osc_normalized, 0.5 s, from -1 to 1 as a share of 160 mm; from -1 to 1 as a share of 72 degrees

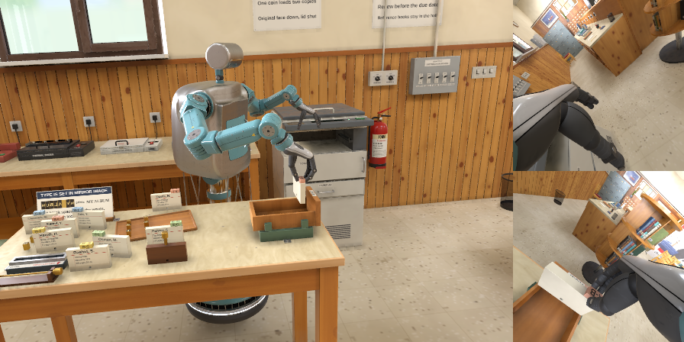R 575 -397 213, -2 7 -100, 88 48 1, 13, tips 15 32 124, 21 59 125, 5 60 125. L 345 470 219, 0 0 -100, -85 -52 0, 96, tips 15 12 123, 21 -106 124, 4 -106 125. Base. Camera 955 -1598 631, -40 87 -30, 91 40 -5

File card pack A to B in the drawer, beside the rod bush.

[0.014, 0.006, -0.341, -0.007, -0.009, -0.004, 0.99, 0.000, 0.000, 0.000, 0.000, 0.000, 0.000, 0.000, 0.000, 0.000, 0.000, 0.000, 0.000, 0.000, 0.000, 0.000, -1.00, 0.000, 0.000, 0.000, 0.000, 0.000, 0.000, 0.000, 0.000, 0.000, 0.000, 0.000, 0.000]
